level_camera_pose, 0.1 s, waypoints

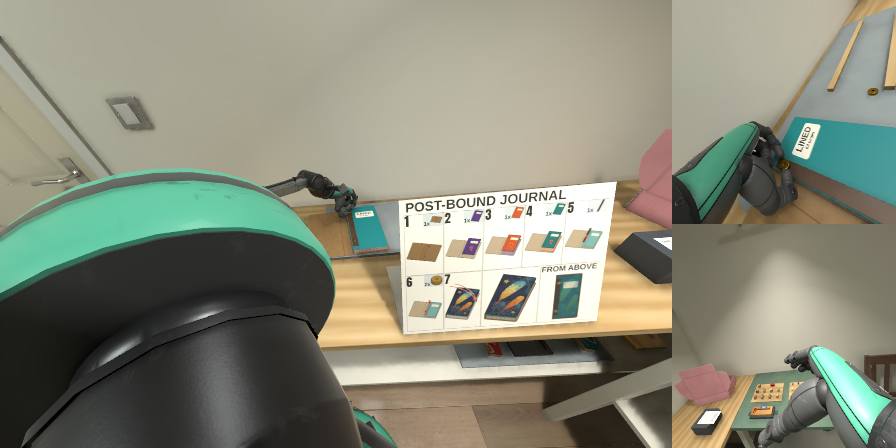R 513 -36 -268, 34 60 73, 94 -24 -24, 96, tips 15 -12 123, 21 106 124, 4 106 125, -13 107 122, -28 104 102. L 5 501 635, 16 99 -3, -60 8 -80, 10, tips 18 -30 106, 18 -65 108, 7 -44 69, -10 -40 61, -21 -40 55. Base. Head 58 38. Camera 532, -5 65 75, 100 8 0
R628491183534560573594476476096t500500500i500500500m500500500r500500500l500500500 L501625409516599497440508420010t500500500i500500500m500500500r500500500l500500500 B500500500 E500500

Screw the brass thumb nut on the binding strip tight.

R628491183534560572594476476096 L501626409515599507502507400010t499500501i500501500m499501504r500500503l500500503 B499500500 E499500
